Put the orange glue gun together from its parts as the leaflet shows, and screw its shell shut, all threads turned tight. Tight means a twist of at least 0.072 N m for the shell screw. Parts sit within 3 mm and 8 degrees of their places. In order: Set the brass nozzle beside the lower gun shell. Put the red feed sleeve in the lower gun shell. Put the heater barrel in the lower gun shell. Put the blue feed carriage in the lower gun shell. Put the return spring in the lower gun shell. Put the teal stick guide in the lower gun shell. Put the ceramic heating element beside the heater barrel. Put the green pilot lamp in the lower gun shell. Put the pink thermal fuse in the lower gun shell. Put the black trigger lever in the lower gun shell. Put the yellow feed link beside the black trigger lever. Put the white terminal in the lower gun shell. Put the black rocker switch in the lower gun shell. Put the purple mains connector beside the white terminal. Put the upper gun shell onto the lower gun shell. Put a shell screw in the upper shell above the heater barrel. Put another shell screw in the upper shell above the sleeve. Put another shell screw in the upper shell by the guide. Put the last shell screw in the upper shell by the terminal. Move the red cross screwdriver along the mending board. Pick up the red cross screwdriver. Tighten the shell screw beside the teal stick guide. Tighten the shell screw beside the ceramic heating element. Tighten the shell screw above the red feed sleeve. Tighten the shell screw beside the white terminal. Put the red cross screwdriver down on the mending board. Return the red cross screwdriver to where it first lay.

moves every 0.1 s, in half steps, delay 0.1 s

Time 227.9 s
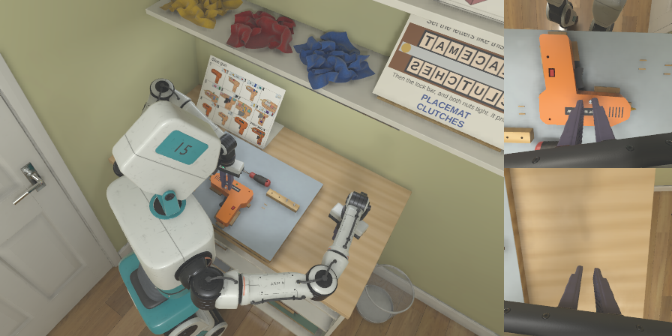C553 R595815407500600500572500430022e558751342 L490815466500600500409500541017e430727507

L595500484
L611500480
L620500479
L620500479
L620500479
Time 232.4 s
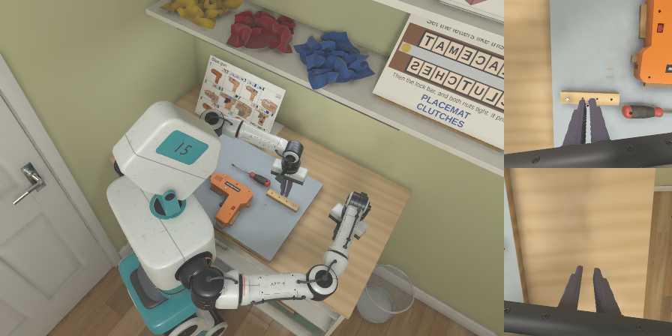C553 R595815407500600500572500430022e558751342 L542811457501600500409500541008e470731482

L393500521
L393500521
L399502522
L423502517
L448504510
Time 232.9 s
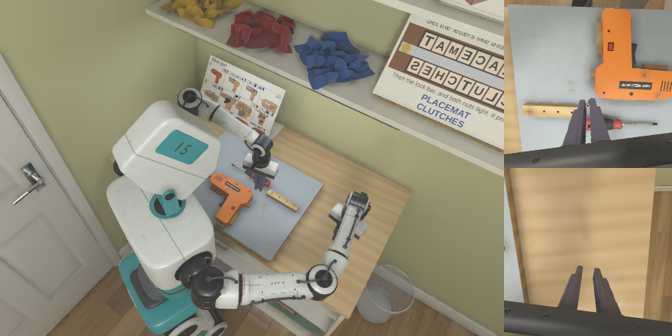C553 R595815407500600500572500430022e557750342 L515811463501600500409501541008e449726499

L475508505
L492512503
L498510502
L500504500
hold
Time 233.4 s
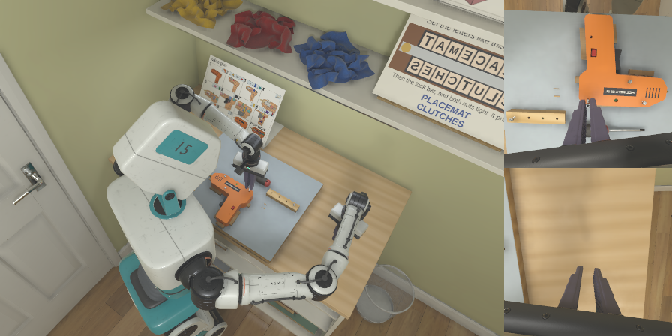C553 R595815407500600500572500430022e558750342 L510812464500600500409500541008e447727500

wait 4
L500500498
hold
hold
hold
L500502502
L500506502
L500512502
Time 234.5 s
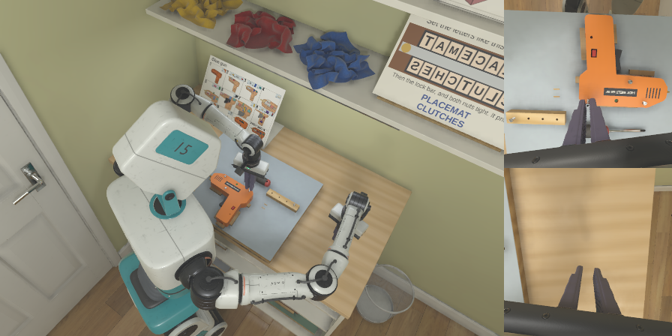C553 R595815407500600500572500430022e558750342 L510813464500600500409500541008e447727500

L500518502
L500520500
L500518500
L500512500
L500510500
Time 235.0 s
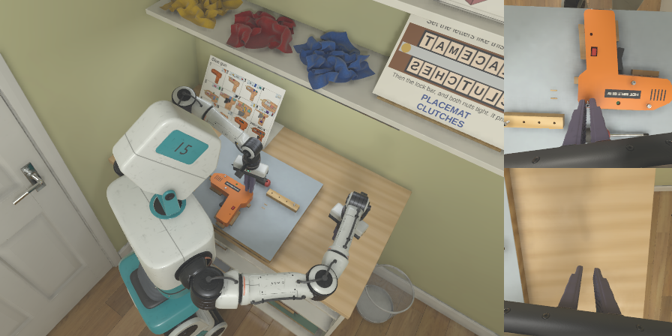C553 R595815407500600500572500430022e558750342 L510817464500600500409500541008e448729500

L500510500
L500510500
L500510500
L500508500
L500504500
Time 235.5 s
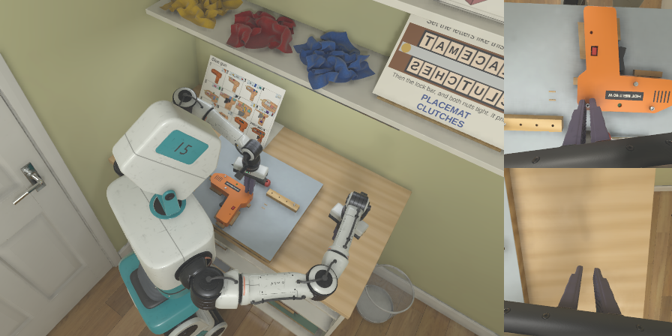C553 R595815407500600500572500430022e558750342 L510820464500600500409500541008e448731500

hold
hold
L500504500500502500509
hold
hold
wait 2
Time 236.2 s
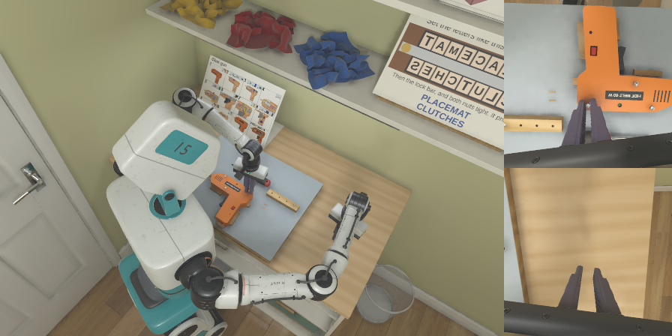C553 R595815407500600500572500430022e558750342 L510820464500600500409500541017e448731500

hold
R498500504 L500498500
R495500507 L500486500
R481500522 L500476504
R463500542e497498524 L496474514
R444500562e495494538 L489482537500500500538
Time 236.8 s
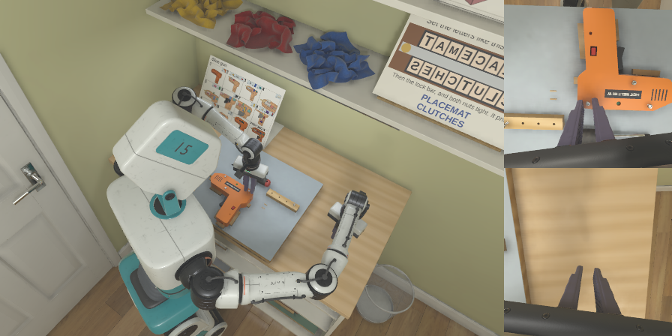C553 R592815410500600500572500430022e557751345 L510817464500600500409500541017e447729501

R434500574 L481492568e457496519
R427500582 L474498594e445498523
R425500583 L470500609
R427500584 L470500611
R427500582 L471502601
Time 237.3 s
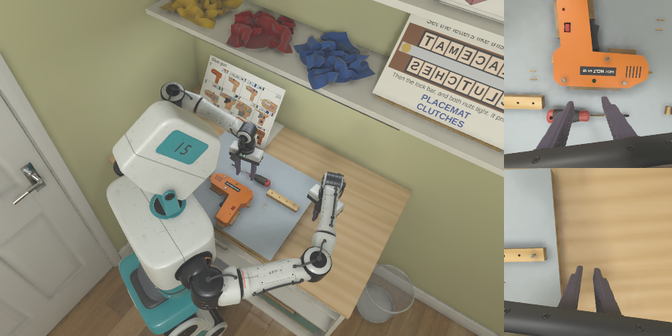C553 R574815431500600499572500430022e553750361 L504815487500600500409500541055e432730507

R432500576 L478502576
R439500567 L488500545
R455502551 L496500520
R474504529
R490504513 L500500502
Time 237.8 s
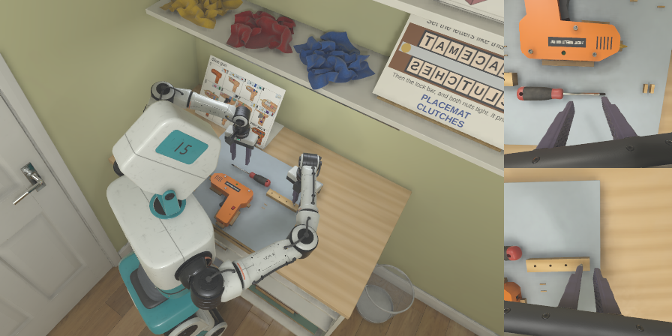C553 R558815449500600499572500430022e546751376 L500815501500600500409500541055e427731508

hold
hold
hold
R498504502
R496512503
R498524504
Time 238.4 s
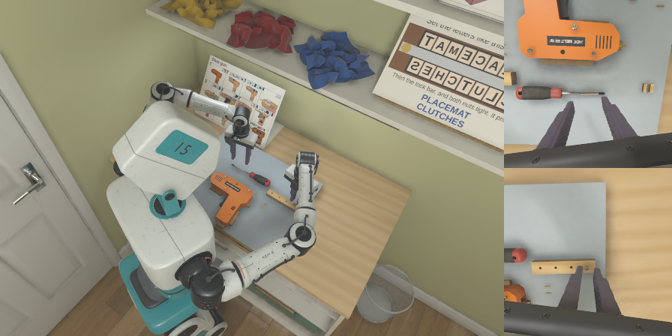C553 R557816450500600500572500430022e546752376 L500815501500600500409500541055e427731508

R500532502e498508500
R500526500
R500516498
hold
hold
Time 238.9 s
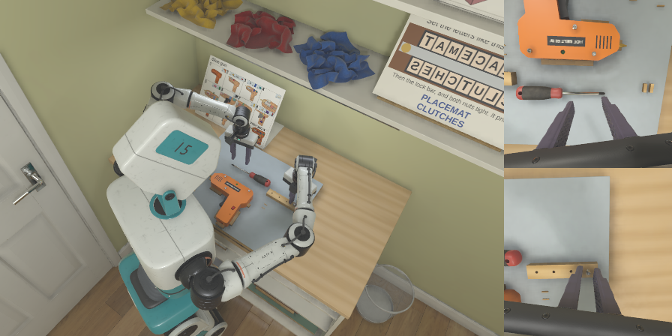C553 R557822450500600500572500430022e546754376 L500815501500600500409500541055e427731508

hold
R500500502502500500485
hold
hold
hold
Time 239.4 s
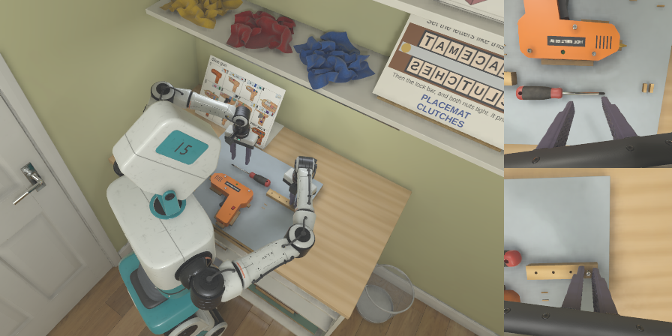C553 R557822451500600501572501430008e546754376 L500815501500600500409500541055e427731508

hold
hold
R500500500500500500497
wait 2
R500490500
R500476500
R498456500
R490444497
R465454492
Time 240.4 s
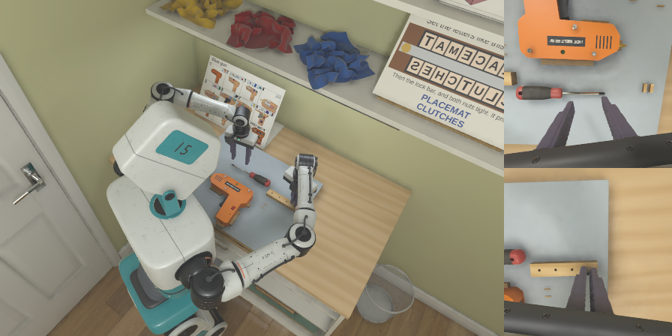C553 R557815450500600501572501430008e547750375 L500815501500600500409500541055e427731508

R437476486
R410490481
R390498476e505506491
R382500473e503502494
R378502473
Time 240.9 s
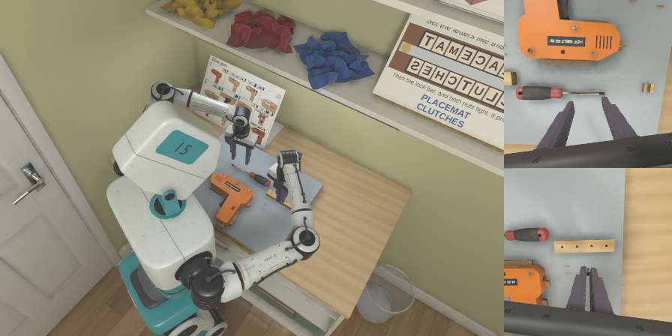C553 R535810446500600501572500430008e549750372 L500815501500600500409500541055e427731508

R378502473
R378500475
R382500475
R388500476
R412500481e478502532
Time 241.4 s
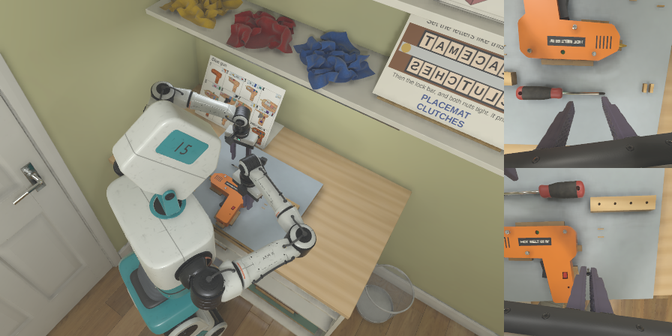C553 R502810439500600501572500430008e544753378 L500815501500600500409500541055e427731508

R439502486e483498524
R469508492
R490514497
R498510500
hold
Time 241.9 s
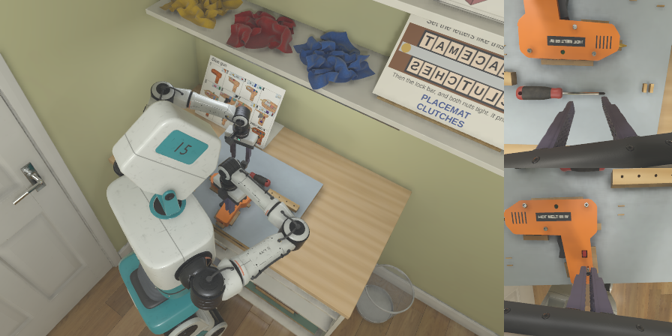C553 R491812436500600500572500430008e542754381 L500815501500600500409500541055e427731508

hold
R500502502
R502504502
R500512500
R500518498
R500520498
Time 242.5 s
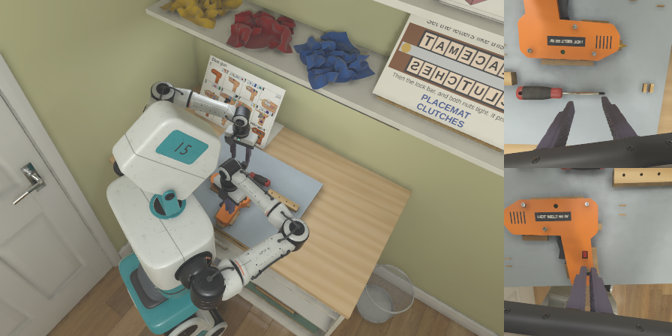C553 R491814436500600500572501430008e542755381 L500815501500600500409500541055e427731508

R500518500
R500514500
R500510502
R500510500
R500510500
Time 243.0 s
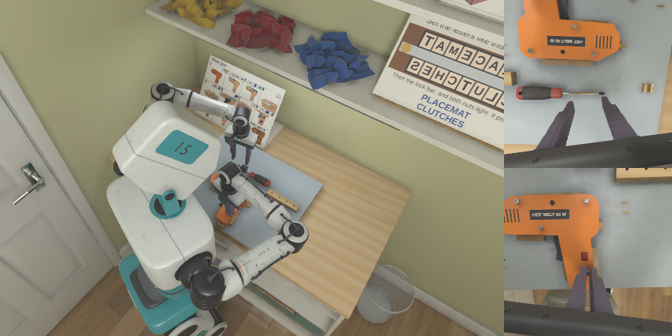C553 R491818437500600500572501430008e542757381 L500815501500600500409500541055e427731508

R500508500
R500506500
R500504500
hold
hold
